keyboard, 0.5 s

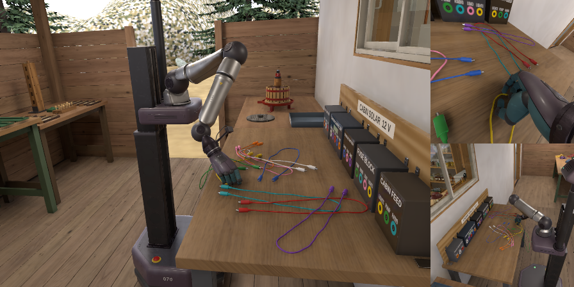R 54 512 1047, 31 94 15, 43 0 -90, 6, tips 18 32 107, 18 62 108, 6 43 70, -10 41 62, -22 40 56. Base. Camera 1309, -2 32 95, 100 5 0

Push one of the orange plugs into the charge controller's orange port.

> a7 r33 w42 q1 thumb 0 1 -1 middle 0 2 5 ring 0 0 3 little 0 -1 3
